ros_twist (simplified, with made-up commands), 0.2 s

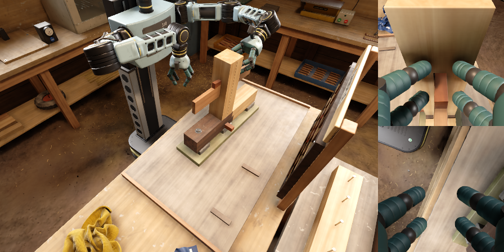R 341 -106 218, 2 1 -100, 92 39 2, 31, tips 18 -23 132, 19 24 131, -19 23 131, -19 -23 131. L 566 -38 347, -11 -86 -50, -99 13 0, 20, tips 19 19 130, 19 -17 130, -19 -21 131, -19 20 131. Base. Camera 860 -722 807, -41 53 -75, 79 61 0

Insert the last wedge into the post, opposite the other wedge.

right_twist: {linear: {x: 0.000, y: 0.000, z: 0.000}, angular: {x: 0.00, y: 0.00, z: 0.00}}
right_gripper: {position: 0.030}
right_thumb: {thumb_x: 0.000, thumb_y: 0.000, thumb_z: 0.000}
right_index: {index_x: 0.000, index_y: 0.000, index_z: 0.000}
right_middle: {middle_x: 0.000, middle_y: 0.000, middle_z: 0.000}
right_ring: {ring_x: 0.000, ring_y: 0.000, ring_z: 0.000}
left_twist: {linear: {x: 0.003, y: 0.006, z: 0.007}, angular: {x: 0.00, y: 0.00, z: 0.00}}
left_gripper: {position: 0.031}
left_thumb: {thumb_x: 0.000, thumb_y: 0.023, thumb_z: 0.001}
left_index: {index_x: 0.000, index_y: -0.020, index_z: -0.003}
left_middle: {middle_x: 0.000, middle_y: 0.002, middle_z: -0.007}
left_ring: {ring_x: 0.000, ring_y: -0.005, ring_z: -0.003}
cmd_vel: {linear: {x: 0.000, y: 0.000}, angular: {z: 0.00}}
